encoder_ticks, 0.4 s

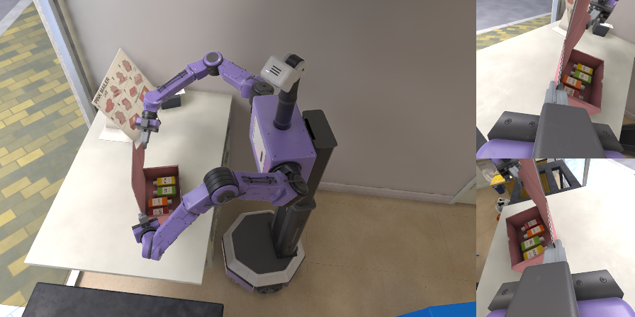R joints 96 58 68 87 -11 -48 -68, 605 -184 179, 29 82 -50, 94 -33 0, 2. L joints 125 6 -10 83 -125 82 21, 610 173 177, 26 -84 -47, -96 -29 -1, 3. Torso joints 831. Base. Camera 409 857 1394, -14 -60 -79, -98 17 5
3143,2708,2825,3039,1928,1497,1278,2,3467,2122,1933,2997,620,2978,2291,3,831,0,0,2048

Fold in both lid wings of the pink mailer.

3407,2730,2523,3305,1611,1955,1553,3,3583,2126,1980,3279,1011,2792,2155,4,828,0,0,2048
